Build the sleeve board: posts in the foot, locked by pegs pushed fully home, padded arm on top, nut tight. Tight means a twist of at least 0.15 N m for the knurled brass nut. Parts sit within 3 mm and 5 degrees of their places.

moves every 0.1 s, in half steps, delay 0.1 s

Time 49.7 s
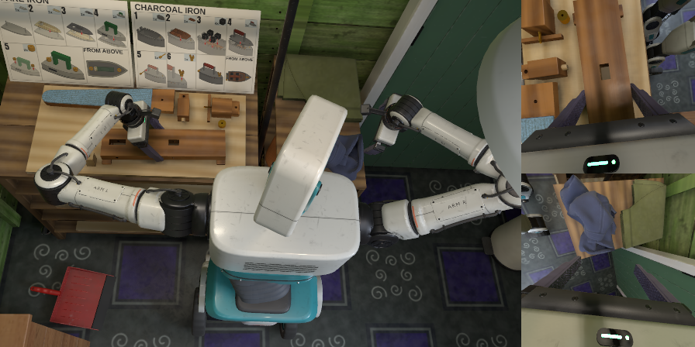C565 R621791421507594534531466589128e663708343 L457848428534594502505500400100e409769358

L500500500500504500514
hold
hold
hold
hold
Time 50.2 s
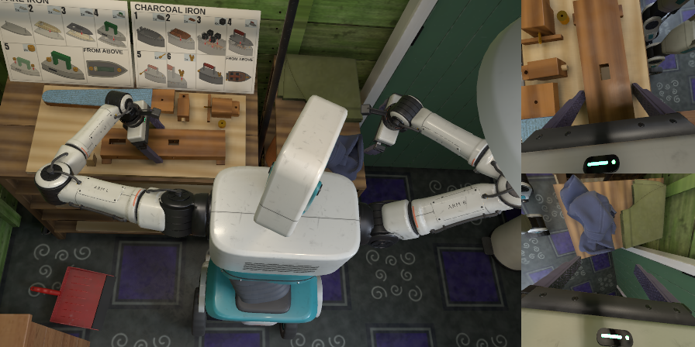C565 R621791421507594534531466589128e663708343 L457848429534594501504500400114e409769358

hold
L500498500
L498494499500504500500
L496482499500506500500
L489460500
L487442501498496499500
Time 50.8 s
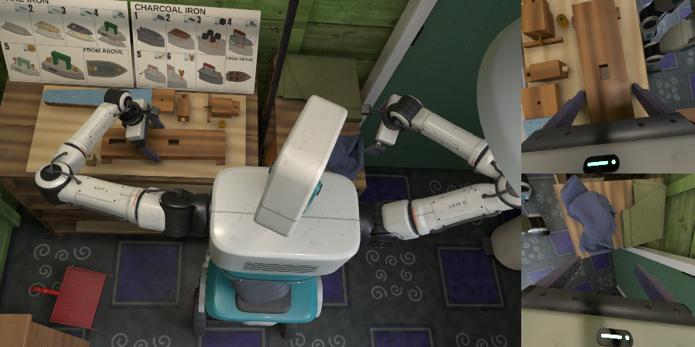C565 R621791421507594534531466589128e663708343 L456843429534594500501500400114e409768358

L494440509489474496500
L505450515480452492500
L513464522477442488500
L516476524475438488500
L518482525470438488500
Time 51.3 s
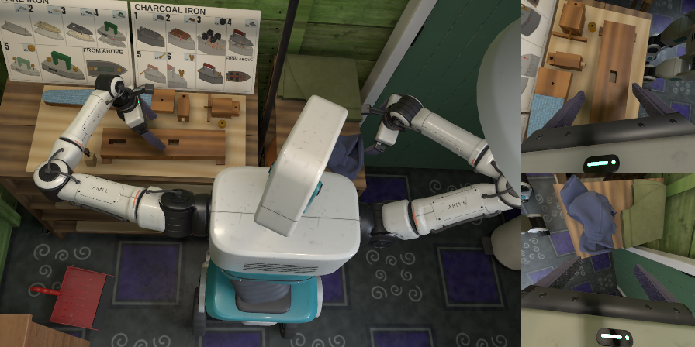C565 R621791421507594534531466589128e663708343 L457831432541591500536484408114e409767359

L518484525468438487500
L520488525468438489500
L521490523468438489500
L523492524468440489500
L523492524466440488500
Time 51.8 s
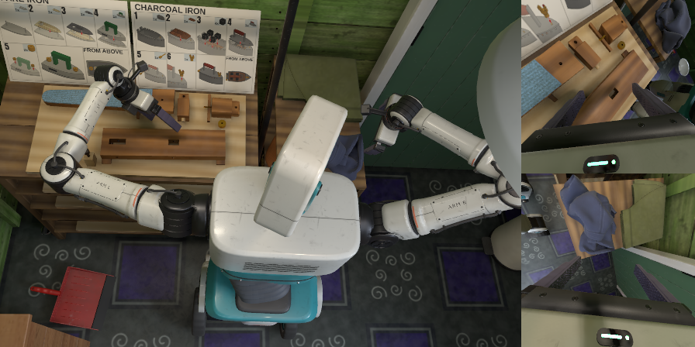C565 R621791421507594534531466589128e663708343 L462828439550586500576456453114e411769365

L523494524463442490500
L522496526461442489500
L524496527460444488500
L524496527460444488500e512502524
L524498527459444490500
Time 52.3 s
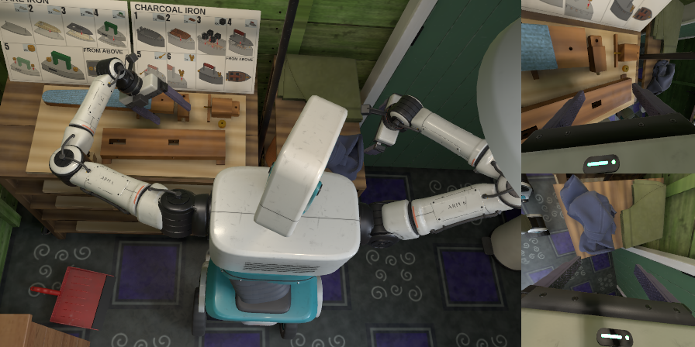C565 R621791421507594534531466589128e663708343 L469826446560580499579441518114e414772372

L526498528459446490500
L527500528457448489500
L527502528455448488500
L527504528453448488500
L529504529452450490500
